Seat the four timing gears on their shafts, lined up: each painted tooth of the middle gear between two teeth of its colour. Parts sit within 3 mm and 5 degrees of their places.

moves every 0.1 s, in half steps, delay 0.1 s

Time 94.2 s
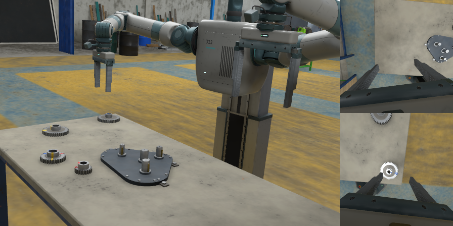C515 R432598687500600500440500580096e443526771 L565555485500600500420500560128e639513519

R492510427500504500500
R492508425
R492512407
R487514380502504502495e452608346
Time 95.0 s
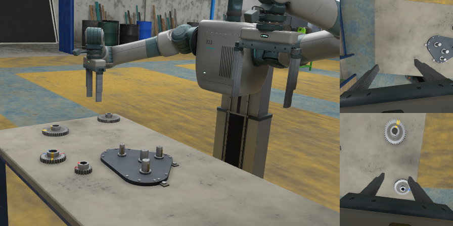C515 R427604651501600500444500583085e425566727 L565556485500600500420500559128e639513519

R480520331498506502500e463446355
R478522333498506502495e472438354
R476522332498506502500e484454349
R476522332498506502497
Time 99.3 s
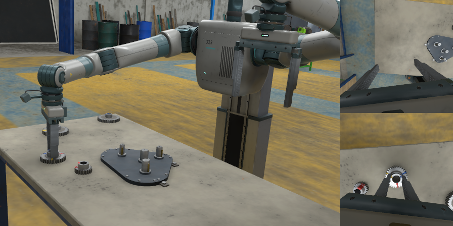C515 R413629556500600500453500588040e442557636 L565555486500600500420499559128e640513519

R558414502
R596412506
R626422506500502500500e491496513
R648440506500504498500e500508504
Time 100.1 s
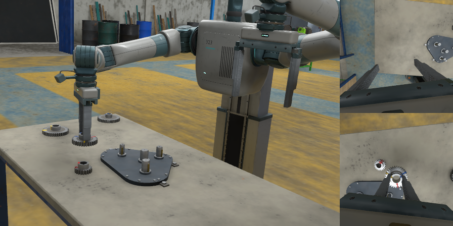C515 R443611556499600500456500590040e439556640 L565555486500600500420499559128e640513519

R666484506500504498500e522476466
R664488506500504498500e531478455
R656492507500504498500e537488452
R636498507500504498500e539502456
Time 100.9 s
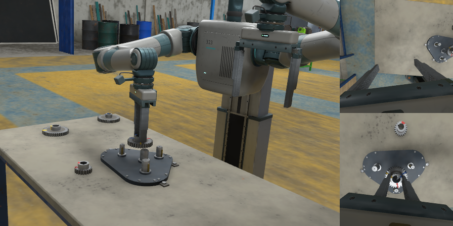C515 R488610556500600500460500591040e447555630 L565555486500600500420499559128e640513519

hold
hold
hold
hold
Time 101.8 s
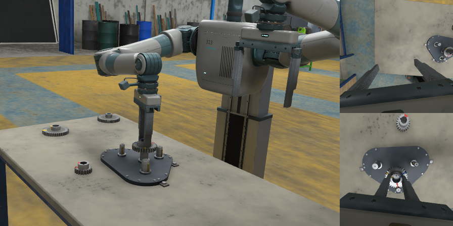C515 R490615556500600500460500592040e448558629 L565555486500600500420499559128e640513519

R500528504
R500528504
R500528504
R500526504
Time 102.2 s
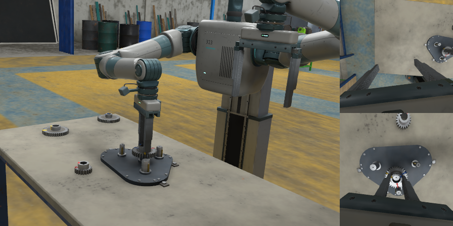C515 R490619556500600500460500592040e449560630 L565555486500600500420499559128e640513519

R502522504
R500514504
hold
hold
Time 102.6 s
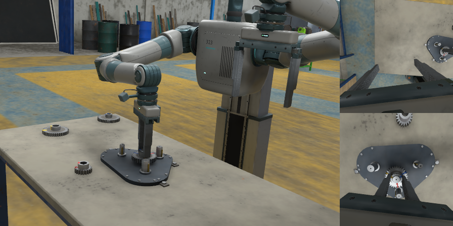C515 R490624556500600500460500592040e449562630 L565555486500600500420499559128e640513519

hold
hold
R500502504500500500522
hold
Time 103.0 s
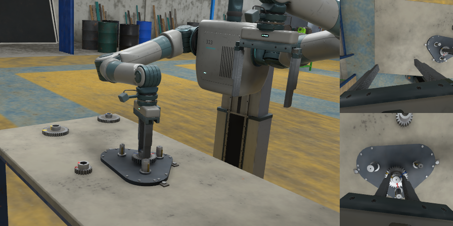C515 R490624556500600500460500592054e449562630 L565555486500600500420499559128e640513519

hold
hold
R502496502
R502480502
R498462502
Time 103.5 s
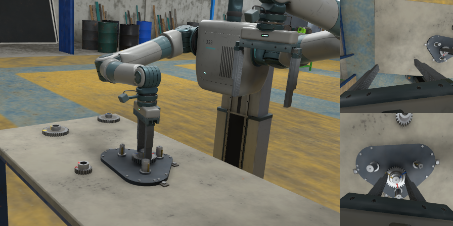C515 R490624556500600500460500592062e449562630 L565555486500600500420499559128e639513519

R486446496
R467440488
R433450473
R396464455500500500503
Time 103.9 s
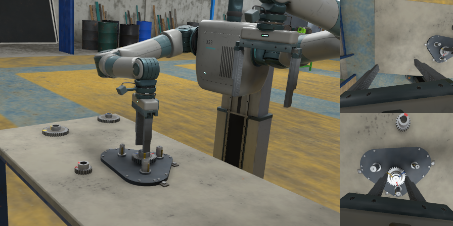C515 R486616554500600500460500592062e448557630 L565555486500600500420499559128e639513519

R370486442
R354500436
R348514433
R352522436
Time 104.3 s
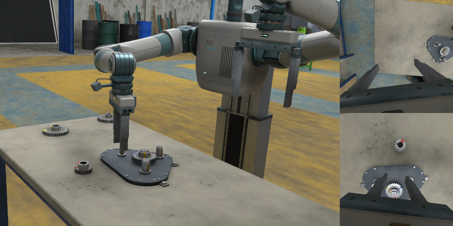C515 R468614546501600501460499592065e448553628 L565555486500600500420500559128e639513519

R367528443
R388532454
R423536469
R453534485
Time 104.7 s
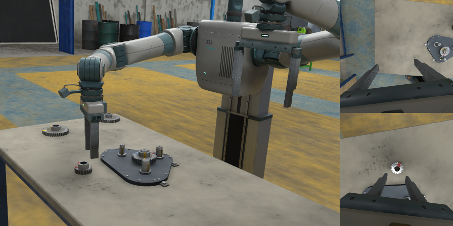C515 R447620536502600501460500592065e456550620 L565555486500600500420500559128e640513519

R478524496
hold
hold
hold
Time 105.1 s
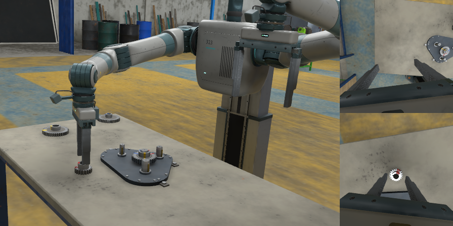C515 R444623535501600501460500592065e457551619 L565555486500600500420500559128e640513519

hold
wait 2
R500512502
R498524502
R500532502
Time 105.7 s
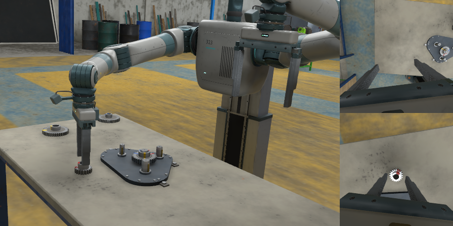C515 R444624535500600500460500592065e457551619 L565555486500600500420499559128e640513519

R500530504498500502500
R500520504
R502510504498500502460
R500502504500500500460
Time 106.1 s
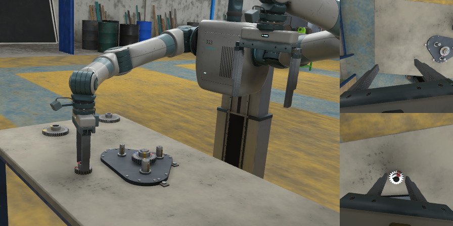C515 R443628534500600500460500592065e458554619 L565555486500600500420499559128e640513519

R502500504500500500460
R502498504500500500465
R502496504
R503482506
R509462509500498500500
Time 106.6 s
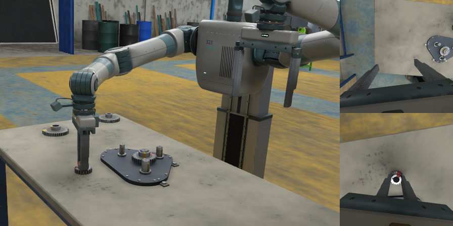C515 R443629534500600500460500592034e458554619 L565555486500600500420499559128e640513519

R528434519500490500500
R555416534500482500500
R589414554500472500500e447484545
R615424569500466498500e451498545
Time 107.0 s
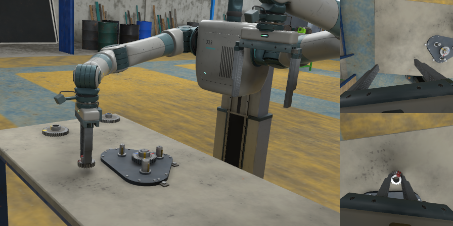C515 R447622536499600500457500590034e454551622 L565555485500600500420499559128e640513519

R636444579500460498500e459508542
R644458584502456498500
R650472587502454498500
R651478587502454498500
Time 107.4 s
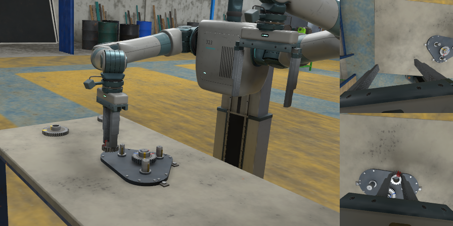C515 R469611548499600499437500578034e445551631 L565555486500600500420499559128e640513519

R648486584502456498500
R640492582502458498500
R623500572502462498500
R600506559502470498500
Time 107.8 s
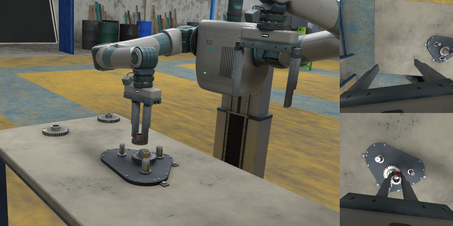C515 R491609560499600499421500561034e445553631 L565555486500600500420499559128e640513519

R568514542502478498500
R541520527
R521516514
hold
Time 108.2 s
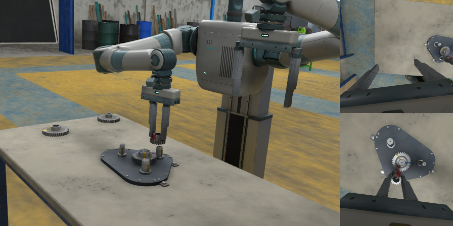C515 R502612566499600500414500552034e447555630 L565555486500600500420499559128e639513519

hold
hold
hold
R502502502
R502508500500498500500
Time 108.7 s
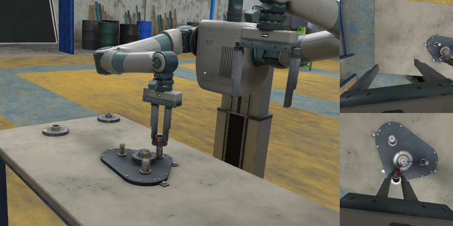C515 R503613566500600500414500551034e447556630 L565555486500600500420499559128e639513519

R502516500
R502522500
R500528502
R500530504
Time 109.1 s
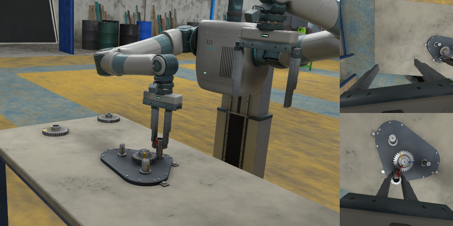C515 R503616566499600500414499551035e448557630 L565555486500600500420499559128e639513519

R500532504498500498500
R500530504
R500528502
R502526502
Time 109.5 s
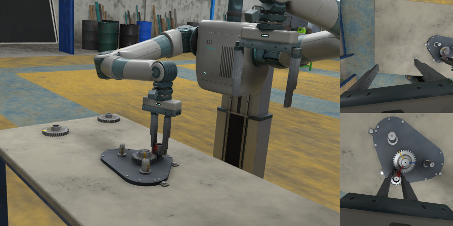C515 R503621566500600500414500551034e448560631 L565555486500600500420499559128e639513519

hold
hold
hold
R500502504
hold
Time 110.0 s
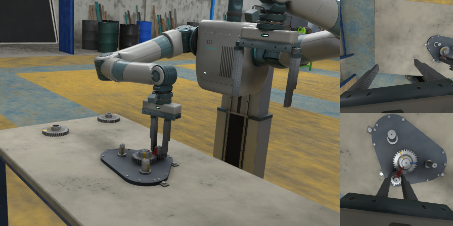C515 R503624566500600500414500551034e448562631 L565555486500600500420499559128e639513519

hold
R500504504500500500523
hold
hold
hold
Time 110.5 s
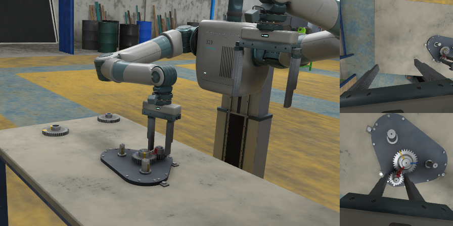C515 R503625566500600500414500551057e448562631 L565555486500600500420499559128e639513519

R502488502
R502472502
R495456508
R484450518e485482510
R461454542500502500500
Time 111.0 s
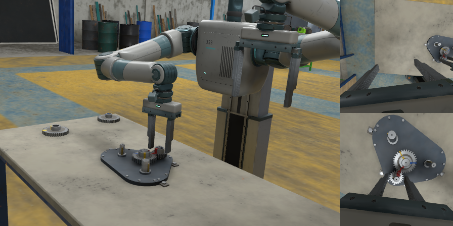C515 R503622566500600500414500551057e448560631 L565555486500600500420499559128e639513519

R434464573500504500500
R411476601500506500500
R396488621500508500500
R393498633500508500500
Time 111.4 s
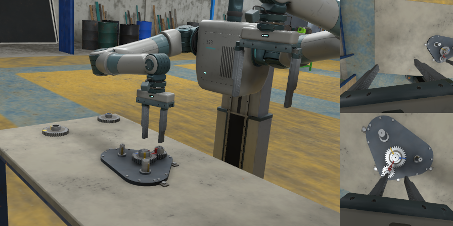C515 R495615575500600499415500552057e440558640 L565555486500600500420499559128e639513519

R392502639502508500500
R396504644502506500503
R400504646502506500500
R403506648502506500500
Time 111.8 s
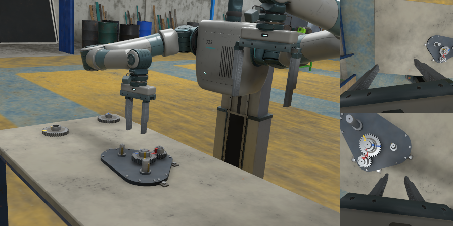C515 R476616598500600499417501556061e424558670 L565555486500600500420499559128e640513519

R405506653502506500500
R409506655502506500500
R414506658502506500500
R422504661500506500500
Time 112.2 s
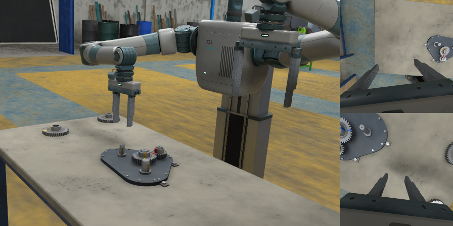C515 R463617619500600499419500558060e420556692 L565555486500600500420499559128e640513519

R426504661500506500500
R434504664502506500500
R440504666502506500500
R446506667502506500500
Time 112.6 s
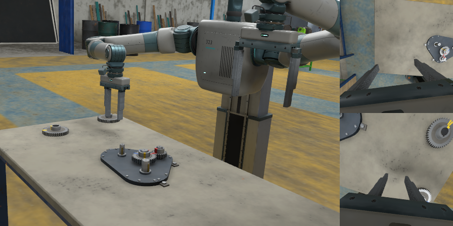C515 R450618647500600499421501561060e422551731 L565555486500600500420499559128e639513519

R452508666502506500500
R463510655502506500500
R471514634500506500500
R483518603
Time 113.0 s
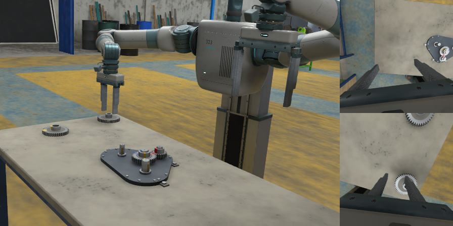C515 R443619669500600499422500563060e431544753 L565555486500600500420499559128e639513519

R491522567
R496518536
R498512516
hold
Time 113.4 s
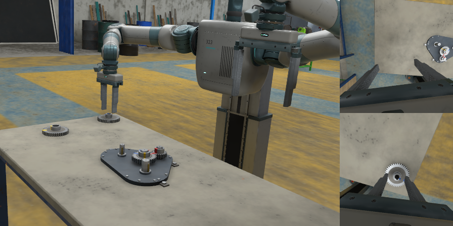C515 R441622682500600499424501564060e439539766 L565555486500600500420500559128e639513519

L502498502
hold
hold
hold
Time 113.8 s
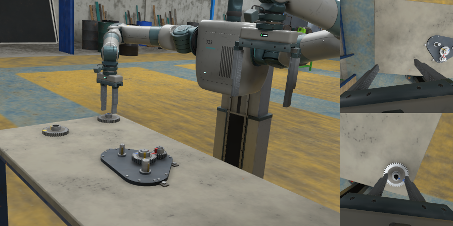C515 R441623683500600499424501564060e439539767 L565555486500600500420500559128e639513519

hold
R502500498
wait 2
R502498500
hold
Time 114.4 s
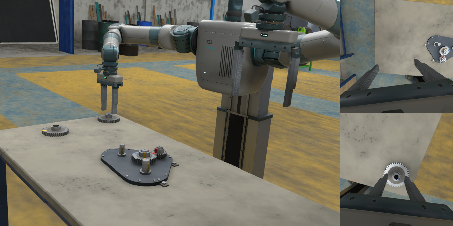C515 R441623682500600499424501564060e439539766 L565555486500600500420500559128e639513519

hold
R502512500
R502524500
R502532502502500500500
R500530502
R500520502
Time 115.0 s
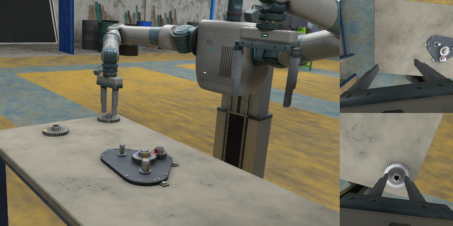C515 R441626682500600500424500564060e438540766 L565555486500600500420500559128e639513519

R500510502500500500460
R502502502500500500460
R502500502500500500460
R502500502500500500490
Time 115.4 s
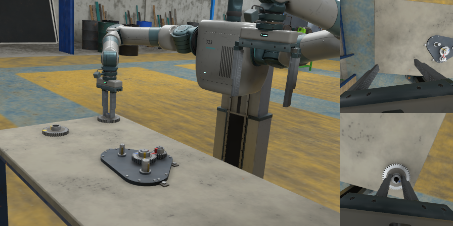C515 R441629682500600500423500564031e438540765 L565555486500600500420500559128e639513519

R502496500500502500490
R502482498500502500490
R503464490500508500500
R506442462500522502500
R514428431500540502500
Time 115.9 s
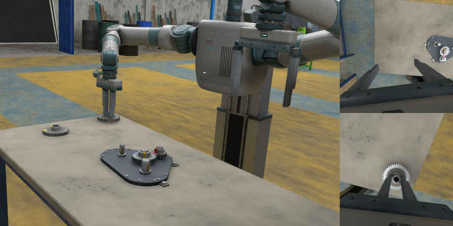C515 R441625681501600500426500568032e437541764 L564555486500600500420500559128e639513519

R520426392500560502500e439532397
R527436362500578500500e425538353
R531452342498590500500e426544327
R536464333498596500500e434544310
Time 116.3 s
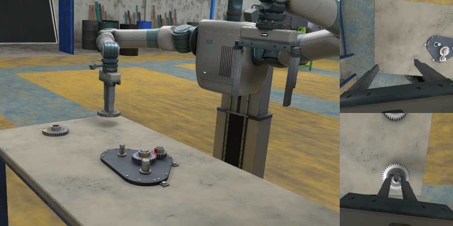C515 R444616662500600501456499590032e427546745 L564555486500600500420500559128e639513519

R540472331498598502500e447540303
R542476332498600502500e461534301
R546480332500600502500e475532300
R549482330498600500500e491528304
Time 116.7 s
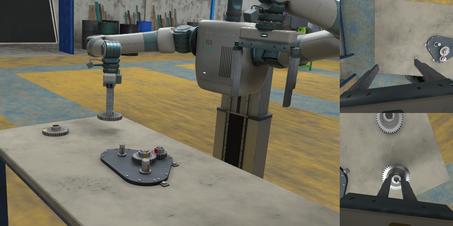C515 R449613636500600501508499600032e419553714 L564555486500600500420500559128e639513519

R551482330498602500500e505524307
R550482332498602502500e519520311
R552482333498604502500e530518316
R554482335498604502500e539512325
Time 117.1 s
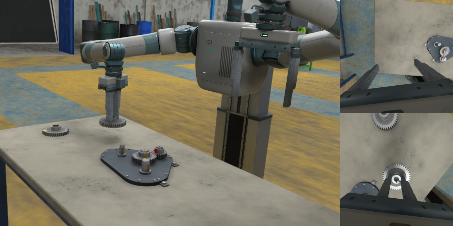C515 R457612609500600501559499580032e421556684 L565555486500600500420500559128e640513519

R556482335498606502500e544486332
R554482341498604502500e552472339
R550484353498598502500e556474355
R545488368498590502500e558486376
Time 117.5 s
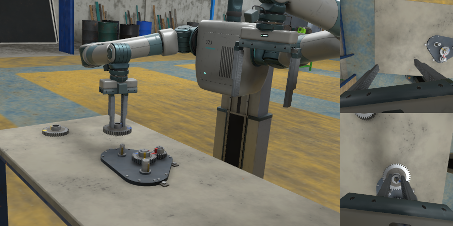C515 R464611586500600501591499542032e426555664 L565555486500600500420500559128e640513519

R538494391498576502500e553496401
R529500417498560500500e547504423
R518506446498540500500e531504451
R509510469498524500500
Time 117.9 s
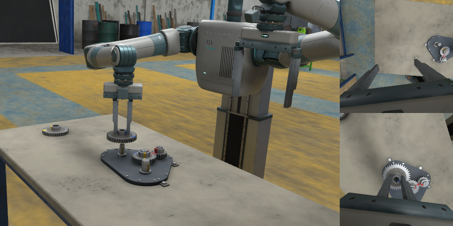C515 R470611569500600501600500503032e434554646 L565555485500600500420500559128e640513519

R504508486498512502500
hold
hold
hold
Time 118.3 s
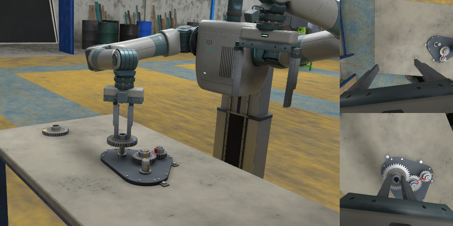C515 R471613566500600500600500495032e436555643 L565555486500600500420500559128e640513519

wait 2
R500492504
R499492506
hold
R499492506
hold
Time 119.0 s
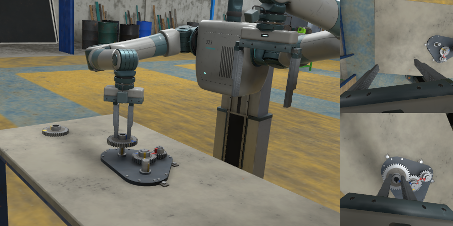C515 R471613566500600500600500496032e436555643 L565555486500600500420499559128e640513519

hold
R500492504
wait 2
R502496504500504500500
R501502506498508500500
R501510506498508500500
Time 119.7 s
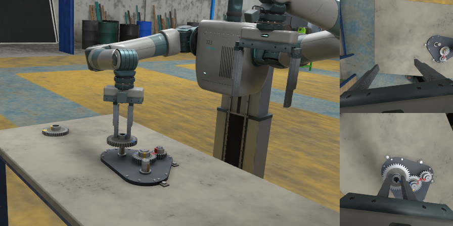C515 R470613566500600500600500495032e436555644 L565555486500600500420499559128e640513519

R501518506
R502524504
R502526504
R500526504
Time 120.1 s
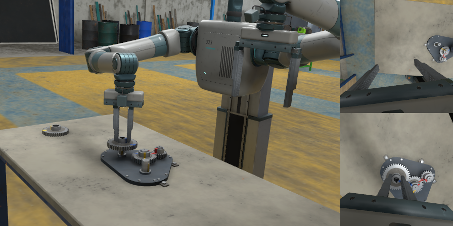C515 R471618566500600499600500492032e436558645 L565555486500600500420499559128e640513519

R500526504
R500524504
R500522504
hold
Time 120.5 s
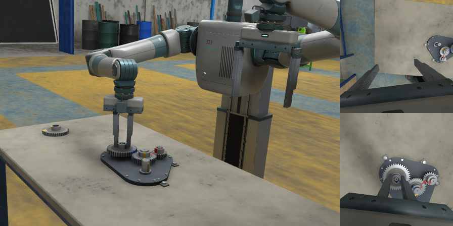C515 R471623566500600500600500492032e437561645 L565555486500600500420499559128e640513519

hold
R502498504
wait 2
R502502504500500500522
hold
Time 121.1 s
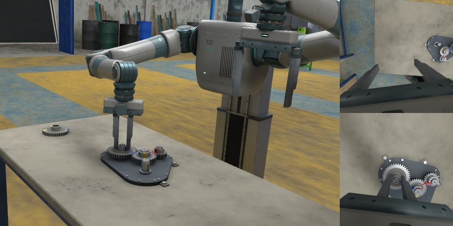C515 R471623566500600499600500492032e437561645 L565555486500600500420499559128e640513519

hold
R500500502
R500490502
R500474502
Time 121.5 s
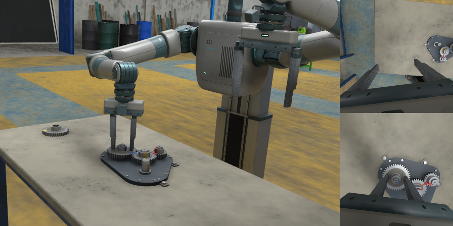C515 R471624567500600500600500492054e437561645 L565555486500600500420499559128e640513519

R493458507
R480452518
R454456537500498500503
R421466562500496498500
